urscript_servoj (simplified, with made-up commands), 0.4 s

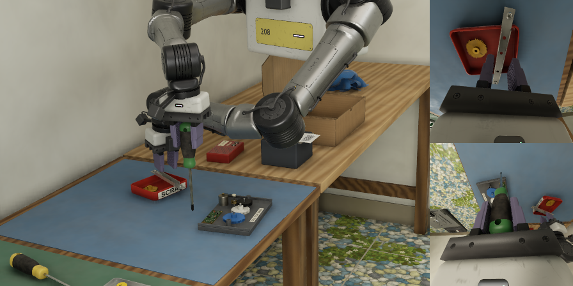R joints 89 -18 -101 43 -81 84 -147, 564 173 234, -4 -2 -100, 46 -89 0, 33. L joints 51 3 -79 87 -126 87 -20, 419 -117 70, -2 -14 -99, -99 15 0, 27. Torso joints 386. Base. Camera 1454 1329 707, -61 -73 -31, -76 65 -5
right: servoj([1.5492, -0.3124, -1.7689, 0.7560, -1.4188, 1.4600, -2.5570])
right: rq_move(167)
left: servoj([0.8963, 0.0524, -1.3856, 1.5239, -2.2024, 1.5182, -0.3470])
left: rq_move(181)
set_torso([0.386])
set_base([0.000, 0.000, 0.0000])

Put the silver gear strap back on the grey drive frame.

right: rq_move(255)
left: servoj([0.8949, 0.0468, -1.3889, 1.5123, -2.2048, 1.5120, -0.3509])
set_base([0.000, 0.000, 0.0001])
